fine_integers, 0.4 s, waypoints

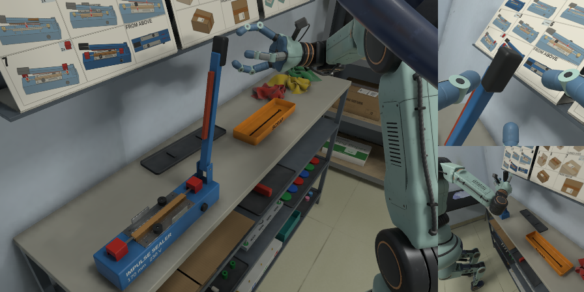R 447 -165 1237, 61 78 14, 80 -60 -11, 68, tips 0 -42 146, 37 21 147, -36 21 146. Base. Camera 50 498 1489, 47 -68 -57, -82 -58 1
44660,-16516,123726,-15451,-6586,-16948,6774,0,-4184,14625,3667,2093,14674,-3609,2059,14649,0,0,0

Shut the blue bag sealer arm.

48046,-11485,124277,-15467,-6570,-16870,6770,0,-4191,14623,3672,2091,14669,-3613,2057,14644,2,1,0
